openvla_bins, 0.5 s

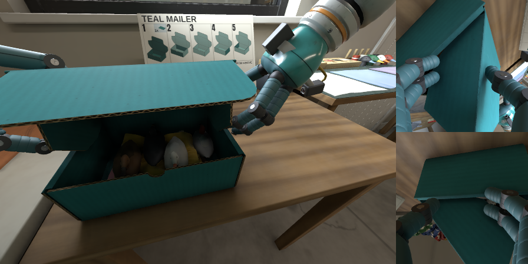R 61 -37 259, -62 59 52, 3 68 -73, 55, tips 0 -37 146, 12 36 147, -12 36 146. L -185 -23 203, 57 38 73, 27 -92 27, 56, tips 0 37 146, 12 -35 146, -12 -37 147. Base. Head -12 38. Camera 236, 0 -79 -61

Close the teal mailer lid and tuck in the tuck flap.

133 127 129 128 128 128 114 128 128 128 128 128 128 128 129 128 126 127 128 126 130 145 83 128 128 128 128 128 128 128 129 127 128 128 128 128 128
